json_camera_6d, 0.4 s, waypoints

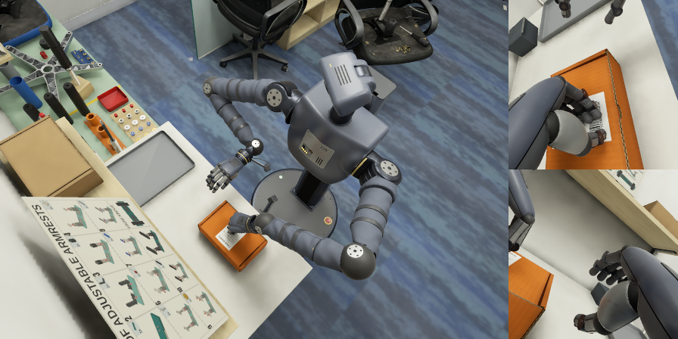R -141 73 1240, -57 76 32, -41 7 -91, 60, tips 15 9 125, 21 84 126, 4 84 125, -13 84 122, -27 87 110. L -45 224 1217, 3 50 86, 90 37 -24, 14, tips 15 -31 124, 21 -60 125, 4 -61 125, -13 -63 122, -27 -65 109. Base. Camera 2015, 7 -45 -89
{"right": {"position": [-0.141, 0.073, 1.240], "rotation": [0.714, 0.646, -0.271, -0.410, 0.072, -0.909], "gripper": 0.060, "thumb": [0.015, 0.009, 0.125], "index": [0.021, 0.084, 0.126], "middle": [0.004, 0.084, 0.125], "ring": [-0.013, 0.084, 0.122], "little": [-0.027, 0.087, 0.110]}, "left": {"position": [-0.045, 0.224, 1.217], "rotation": [0.437, -0.784, 0.441, 0.899, 0.366, -0.241], "gripper": 0.014, "thumb": [0.015, -0.031, 0.124], "index": [0.021, -0.060, 0.125], "middle": [0.004, -0.061, 0.125], "ring": [-0.013, -0.063, 0.122], "little": [-0.027, -0.065, 0.109]}, "base": [0.000, 0.000, 0.000]}

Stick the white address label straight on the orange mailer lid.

{"right": {"position": [-0.141, 0.073, 1.240], "rotation": [0.714, 0.646, -0.271, -0.410, 0.072, -0.909], "gripper": 0.060, "thumb": [0.015, 0.009, 0.125], "index": [0.021, 0.084, 0.126], "middle": [0.004, 0.084, 0.125], "ring": [-0.013, 0.084, 0.122], "little": [-0.027, 0.086, 0.109]}, "left": {"position": [-0.035, 0.225, 1.204], "rotation": [0.453, -0.780, 0.432, 0.891, 0.376, -0.255], "gripper": 0.023, "thumb": [0.015, -0.029, 0.124], "index": [0.021, -0.068, 0.126], "middle": [0.004, -0.067, 0.126], "ring": [-0.013, -0.065, 0.122], "little": [-0.027, -0.067, 0.109]}, "base": [0.000, 0.000, 0.000]}
